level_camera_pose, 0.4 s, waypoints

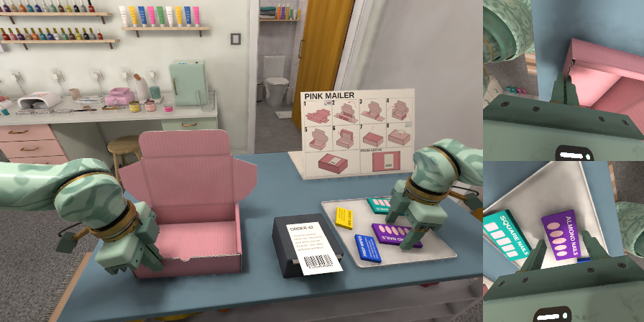R 395 436 332, 1 100 -1, -14 0 -99, 70. L -171 404 231, 27 96 2, -6 0 100, 2. Base. Head 0 35. Camera 1311, 0 56 83, 100 0 0
R599609333501600499486500401070 L457601308527596502494500600002 B500500500 E500500

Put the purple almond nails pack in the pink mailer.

R599611333501600500486500401070 L457601308527596502494500600000
